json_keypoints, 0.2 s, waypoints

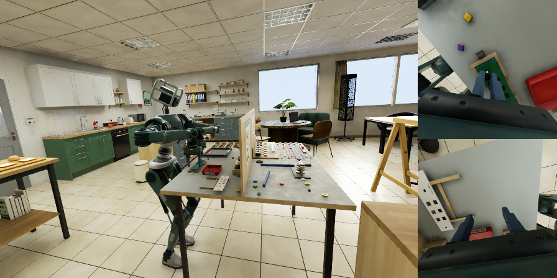R 340 -280 112, 0 0 -100, -100 -1 0, 64. L 266 69 74, 0 1 -100, 74 -67 0, 13. Base. Camera 778 -1339 492, -29 94 -19, 96 28 -7
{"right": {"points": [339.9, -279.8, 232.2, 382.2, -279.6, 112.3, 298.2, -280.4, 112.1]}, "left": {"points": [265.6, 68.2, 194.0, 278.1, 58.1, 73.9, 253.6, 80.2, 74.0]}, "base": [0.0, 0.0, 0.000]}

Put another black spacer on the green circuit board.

{"right": {"points": [340.1, -279.8, 232.2, 382.3, -279.6, 112.3, 298.3, -280.4, 112.1]}, "left": {"points": [265.4, 68.1, 187.9, 273.5, 62.3, 67.9, 258.2, 75.9, 67.9]}}
